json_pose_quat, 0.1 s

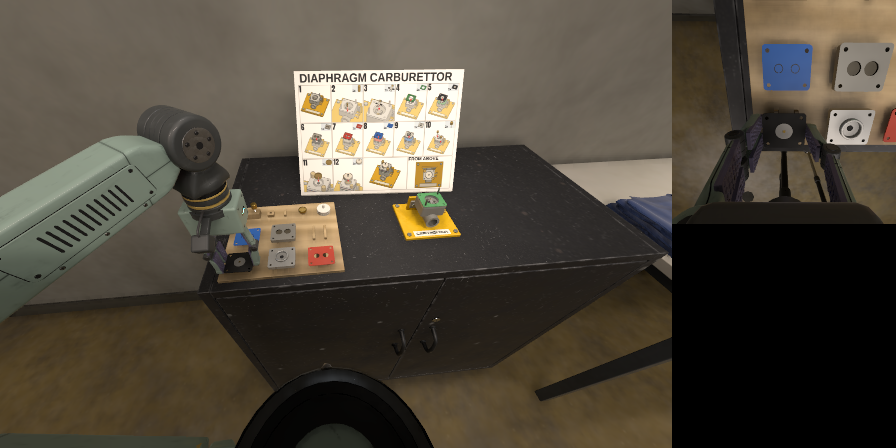R 532 187 36, 0 0 -100, 9 -100 0, 53. Camera 237 -1 423, 71 -1 -71, -2 -100 0
{"arm": {"position": [0.532, 0.187, 0.036], "rotation": [0.001, 0.999, 0.045, 0.000], "gripper": 0.053}}

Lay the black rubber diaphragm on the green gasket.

{"arm": {"position": [0.534, 0.181, 0.065], "gripper": 0.051}}
